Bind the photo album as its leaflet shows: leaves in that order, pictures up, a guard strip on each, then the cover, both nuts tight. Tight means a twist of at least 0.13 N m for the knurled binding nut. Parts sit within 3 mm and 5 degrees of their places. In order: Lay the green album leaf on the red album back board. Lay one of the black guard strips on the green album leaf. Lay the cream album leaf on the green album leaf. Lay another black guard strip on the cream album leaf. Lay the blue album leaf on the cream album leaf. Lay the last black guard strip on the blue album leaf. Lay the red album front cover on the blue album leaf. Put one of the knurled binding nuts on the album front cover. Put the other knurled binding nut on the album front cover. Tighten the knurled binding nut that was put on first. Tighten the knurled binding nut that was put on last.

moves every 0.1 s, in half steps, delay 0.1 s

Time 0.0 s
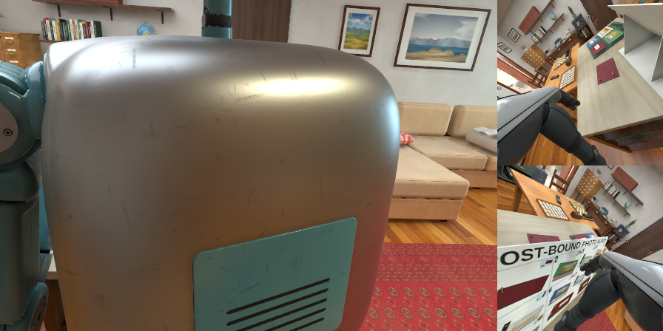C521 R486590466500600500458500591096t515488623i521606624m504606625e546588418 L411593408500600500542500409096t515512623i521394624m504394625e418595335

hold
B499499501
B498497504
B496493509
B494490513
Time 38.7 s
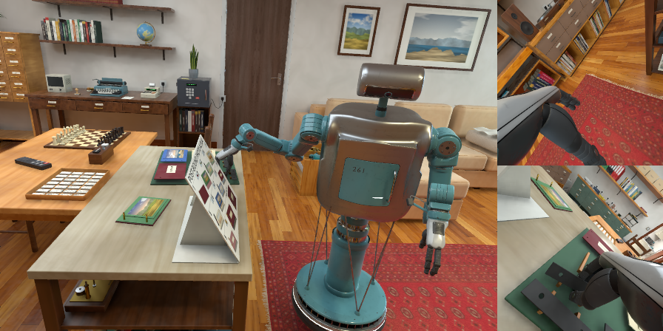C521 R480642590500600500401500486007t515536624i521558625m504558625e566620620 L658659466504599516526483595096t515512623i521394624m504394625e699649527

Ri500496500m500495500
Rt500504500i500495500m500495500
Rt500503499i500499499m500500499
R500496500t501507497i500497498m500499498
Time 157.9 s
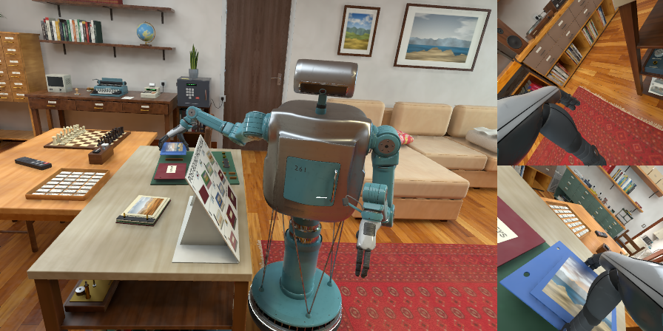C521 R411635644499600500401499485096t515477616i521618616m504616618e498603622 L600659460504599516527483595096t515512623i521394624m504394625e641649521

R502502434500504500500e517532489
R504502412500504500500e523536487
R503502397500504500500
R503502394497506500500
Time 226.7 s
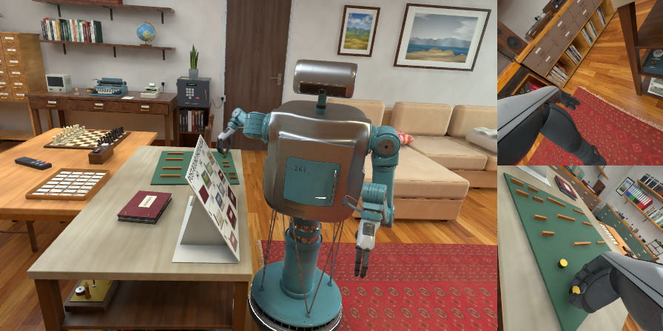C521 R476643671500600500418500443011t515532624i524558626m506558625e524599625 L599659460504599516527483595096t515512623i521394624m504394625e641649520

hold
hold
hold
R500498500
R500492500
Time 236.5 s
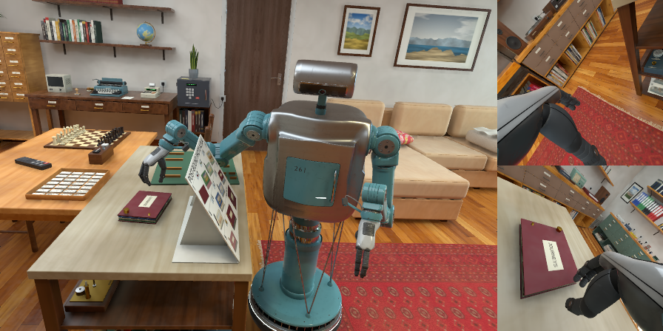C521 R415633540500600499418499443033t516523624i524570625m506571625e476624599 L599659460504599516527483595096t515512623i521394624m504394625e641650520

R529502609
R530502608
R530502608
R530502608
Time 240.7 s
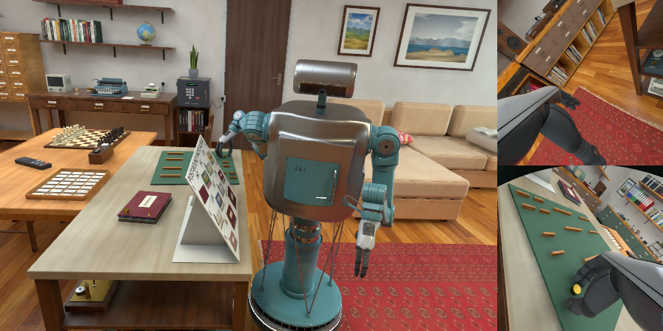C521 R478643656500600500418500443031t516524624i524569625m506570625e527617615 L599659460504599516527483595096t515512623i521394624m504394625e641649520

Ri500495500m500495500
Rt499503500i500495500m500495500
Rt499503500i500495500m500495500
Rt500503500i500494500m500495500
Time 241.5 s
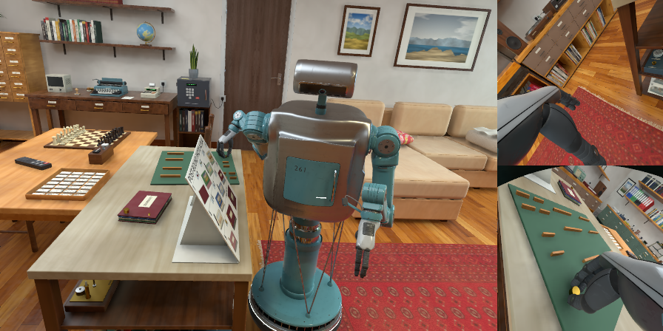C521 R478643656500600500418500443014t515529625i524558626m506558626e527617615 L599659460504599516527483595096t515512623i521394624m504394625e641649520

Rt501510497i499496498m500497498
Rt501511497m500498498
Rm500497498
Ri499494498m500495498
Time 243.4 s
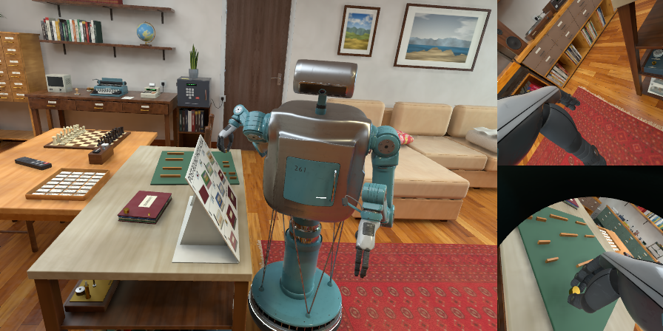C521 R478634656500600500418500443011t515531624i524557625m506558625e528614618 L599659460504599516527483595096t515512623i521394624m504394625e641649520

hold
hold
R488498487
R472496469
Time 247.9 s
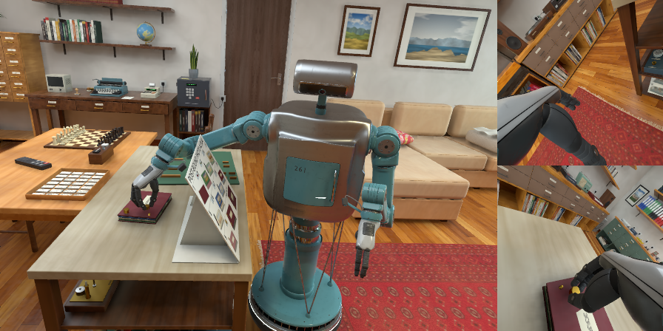C521 R420634491500600500418500443011t515532624i524557626m507558625e448608575 L599659460504599516527483595096t515512623i521394624m504394625e641649520

R517504477
R514506482
R508508488
R503510494
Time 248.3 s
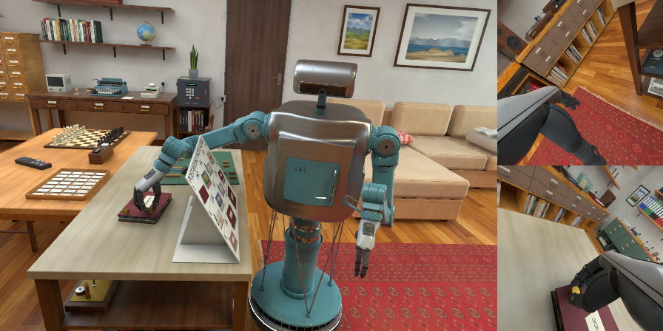C521 R423636487500600500418500443011t515532624i524557626m507558625e446607572 L599659460504599516527483595096t515512623i521394624m504394625e641649520

R501510499
R501510501
hold
R500504500
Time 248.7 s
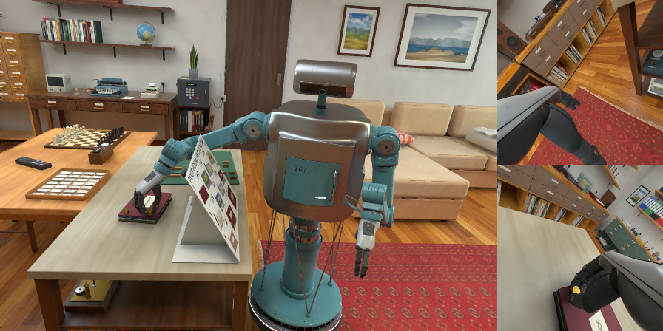C521 R423637487500600500418500443011t515532624i524557626m507558625e447607572 L599659460504599516527483595096t515512623i521394624m504394625e641649520

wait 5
Rt501507498i500497499m500497499
Rt500499500i500499500m500499500
Ri500501500m500501500
Rt500499500i499502500m500502500
Rt500498500i499503500m500503500
Rt500497500i500503500m500503500
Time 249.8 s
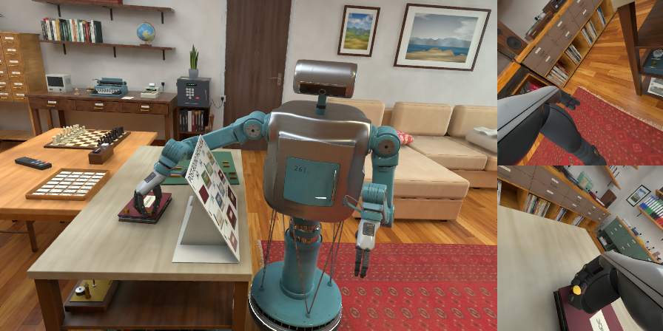C521 R423638487500600500418500443015t515529624i523559626m507560625e447607572 L599659460504599516527483595096t515512623i521394624m504394625e641649520

Rt500492500i500511500m500509500
Rt500491500i500512500m500511500
Rt500495500
hold
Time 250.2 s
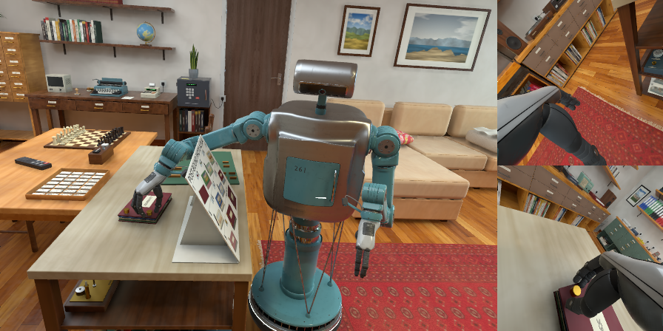C521 R423638487500600500418500443035t515521624i523571626m507571625e447607572 L599659460504599516527483595096t515512623i521394624m504394625e641649520

hold
hold
R500492500i500500499
R500476500
R497452503501494499500
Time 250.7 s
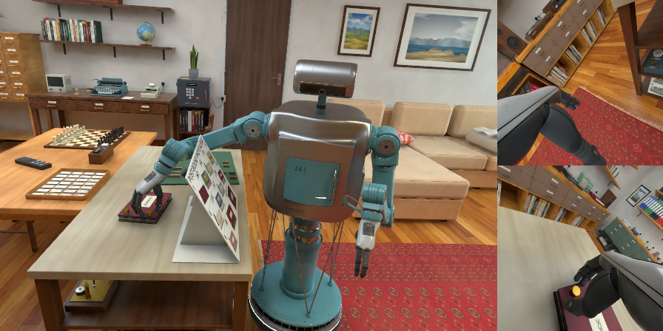C521 R423637487500600500418500443036t515521624i523572625m507572625e447607572 L599659460504599516527483595096t515512623i521394624m504394625e641649520

R491430508503486497500
R484418518504476496500
R475414526506470495500
R464422538507466493500
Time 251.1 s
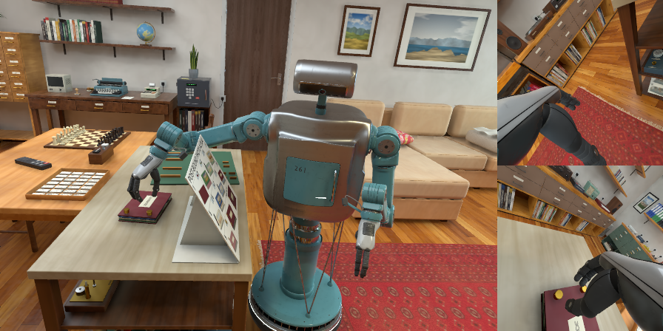C521 R420620490503600503428504431036t515521624i523572625m507572625e444600572 L599659460504599516527483595096t515512623i521394624m504394625e641649520

R452436552507466493500
R443454560506468495500
R440470562504472496500
R448482556506478497500
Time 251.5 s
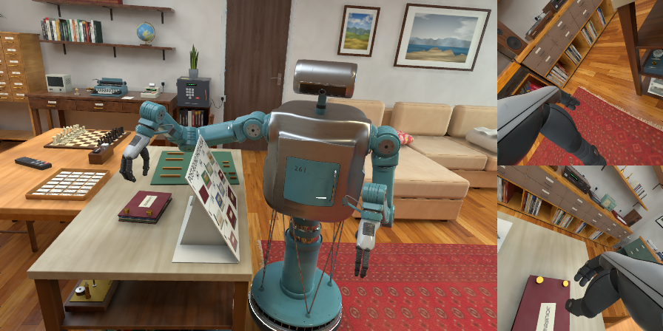C521 R409609502506600508446509416036t515521624i523572625m507572625e443598573 L599659460504599516527483595096t515512623i521394624m504394625e641649520

R463490542504484499500
R478494526503490500500
R491498511503496500500
hold
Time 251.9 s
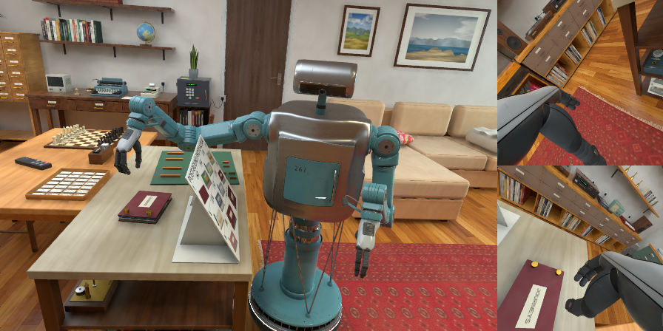C521 R403607508506599510453511412036t515521624i523572625m507572625e443598573 L599659461504599516527483595096t515512623i521394624m504394625e641649520

hold
hold
R500492500e500494500 L500492500e499492501
R500480500e501484499 L500480500e499482501
R500466503e501472499 L500466500e500468503
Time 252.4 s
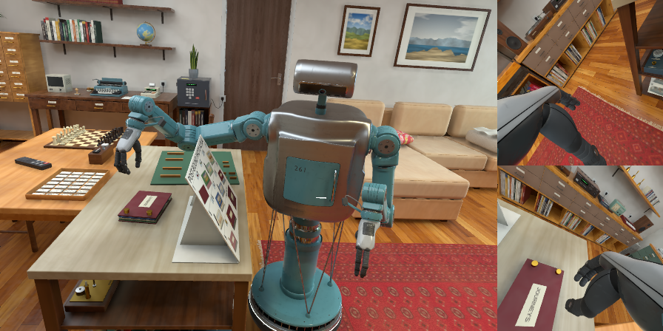C521 R403607508506599511453512412036t515521624i523572625m507572625e443597573 L599658460504599516527483595096t515512623i521394624m504394625e641649520

R500458503e501460501 L500456500e500458503
R500448500499500501500e500448503 L500448500499500501500e497454500
R500446500e498446504 L500446500e494456497
R500448500e500448503 L500450500e494458497
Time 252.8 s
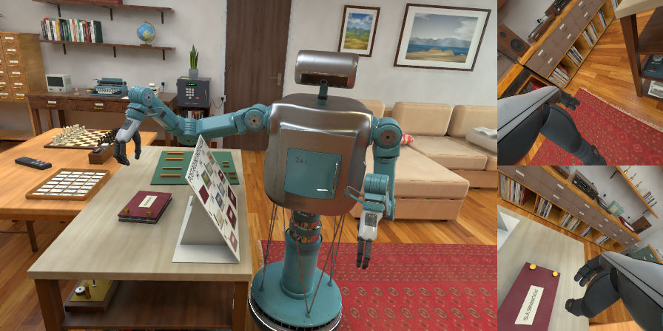C521 R403596509505599510453511412036t515521624i523572625m507572625e443586574 L599647461504599515527484595096t515512623i521394624m504394625e640639520

R500458500e500454503 L500458500e497458500
R500460500e501456504 L500460500e499458501
R500458500e501454504 L500458500e499458501
R500460500e501454504 L500460500e500456503
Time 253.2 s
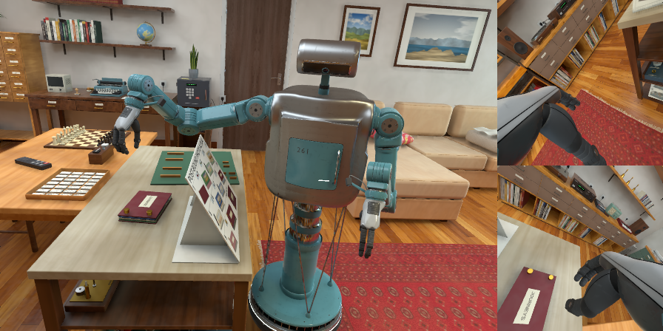C521 R403587509505599510453511412036t515521624i523572625m507572625e443575574 L599638460504599515527484595096t515512623i521394624m504394625e639630520

R500462500e501454504 L500462500e501456504
R500458500e501452504 L500458500e500456503
R500456497e500450503 L500456500e499456501
R500458497e501452501 L500458500e499456501
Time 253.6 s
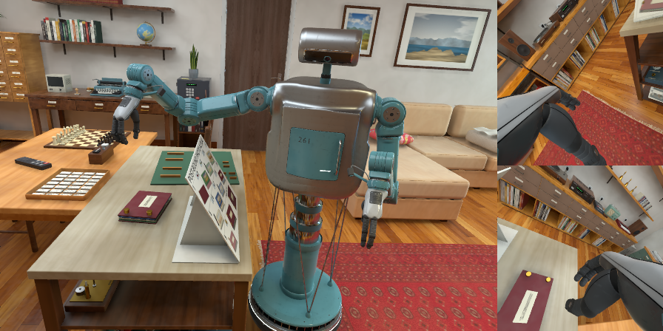C521 R403578509505599510453511412036t515521624i523572625m507572625e443565575 L599629460504599515527484595096t515512623i521394624m504394625e639620520

R500460500e501454501 L500460500501500499500e500456503
R500460500e501454501 L500460500e500454503
R500466500e503458500 L500466500e502454509
R499478499501500499500e503470500 L500478500e505462512
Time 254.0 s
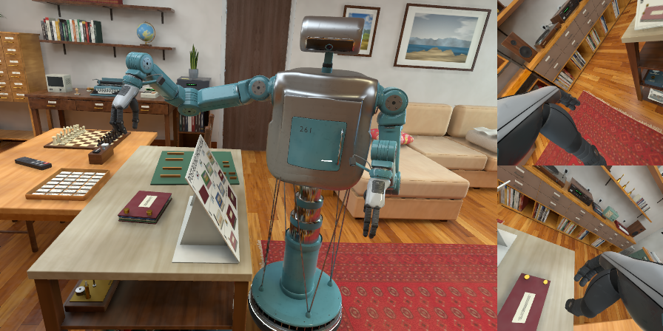C521 R403570508505599510453511412036t515521624i523572625m507572625e443558576 L599621460504599516527483595096t515512623i521394624m504394625e639613521

R499490499 L500490500
hold
hold
hold
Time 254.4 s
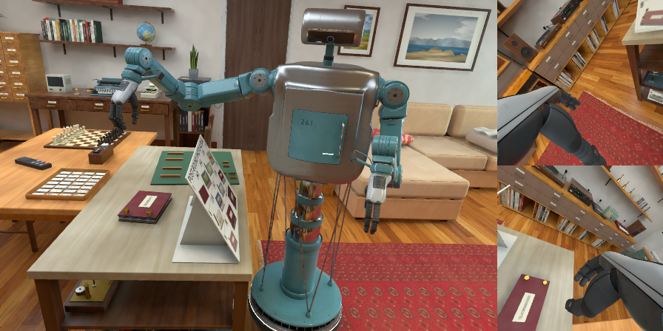C521 R403568508506599511453512413036t515521624i523572625m507572625e444554575 L599619461505599516527483595096t515512623i521394624m504394625e640608522

hold
hold
B500501499
B502504496
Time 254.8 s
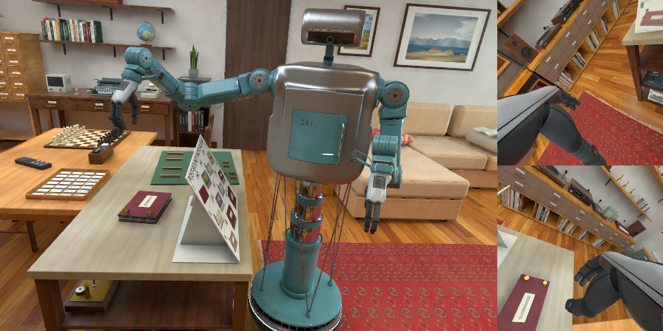C521 R403567508506599511453512412036t515521624i523572625m507572625e444554575 L599619460504599516527483595096t515512623i521394624m504394625e640609522

B505508491
L501500499 B508512486
B511516480
R501500499 B513519475
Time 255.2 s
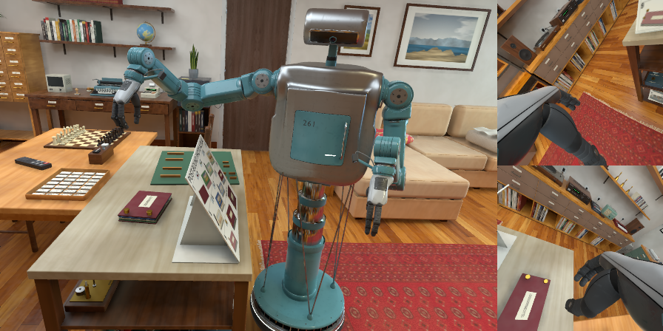C521 R405567511506599511450512414036t515521624i523572625m507572625e447554576 L599619456505599516530483594096t515512623i521394624m504394625e641609518

B516523470
B519528465
B522532460
B525534456
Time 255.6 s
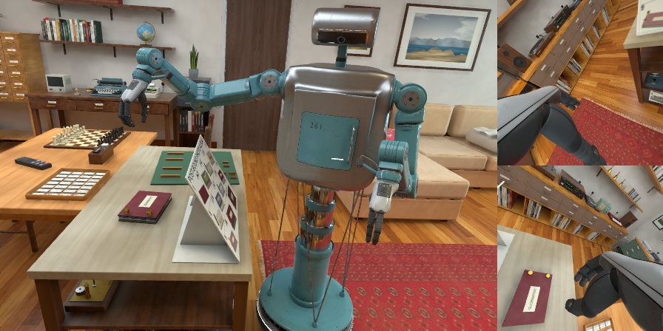C521 R409567518507599510442512419036t515521624i523572625m507572625e456554578 L596618444507599515540483590096t515512623i521394624m504394625e645608502

B527537451
B529541447
B531544444
B534546441
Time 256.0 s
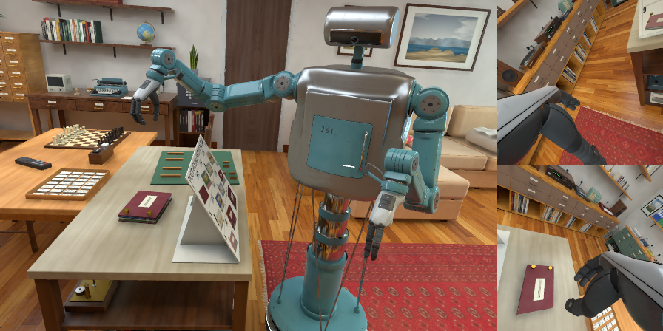C521 R417567527509599508430512429036t515521624i523572625m507572625e472554580 L591618426509599514553483583096t515512623i521394624m504394625e647608477

B536548437
B537550434
B539552431
B540554429
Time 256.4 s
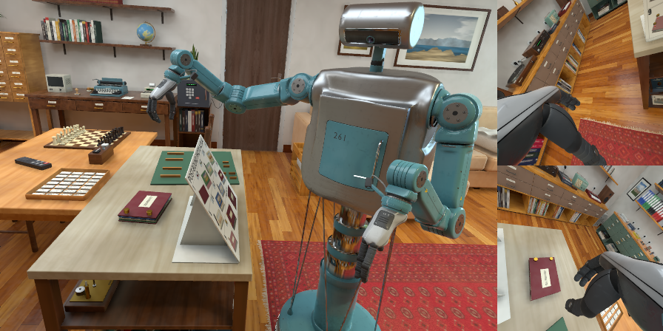C521 R429567538510599507418512445036t515521624i523572625m507572625e493554578 L579619404512599512569483571096t515512623i521394624m504394625e645608443

B541556427
B543557426
B544557425
B544558424
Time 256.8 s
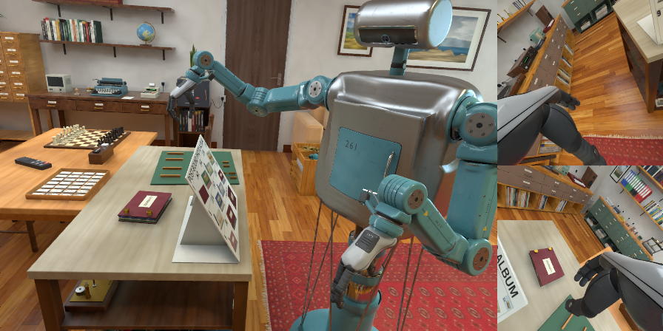C521 R445567546511599504407512465036t515521624i523572625m507572625e516554572 L561618382514599509583483554096t515512623i521394624m504394625e634608406

B544558423
B544558423
B543558424
B543558425
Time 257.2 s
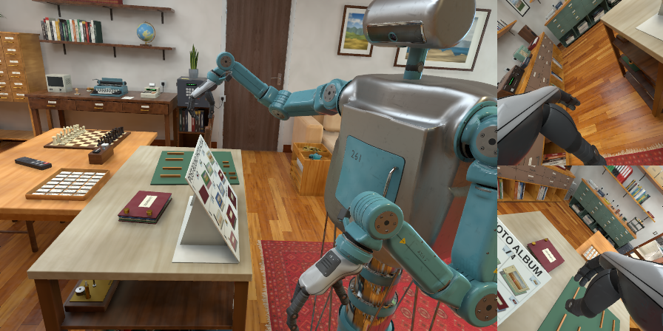C521 R463567551512599501401512488036t515521624i523572625m507572625e538554559 L537619364516599506593483532096t515512623i521394624m504394625e613608370

B542557426
B542555427
B541554429
B539553431
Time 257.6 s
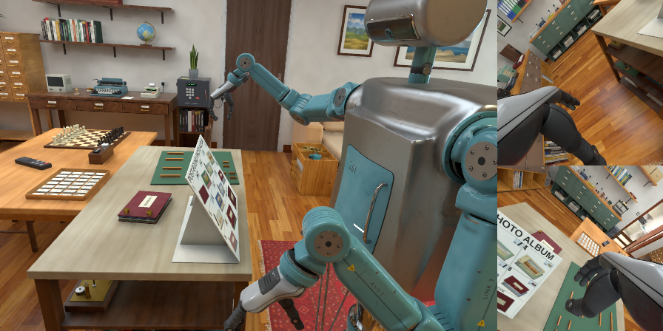C521 R481567552512599499401512510036t515521624i523572625m507572625e556554542 L510619353517599502598483510096t515512623i521394624m504394625e586608341

B537551433
B536548436
B534546440
B532544444
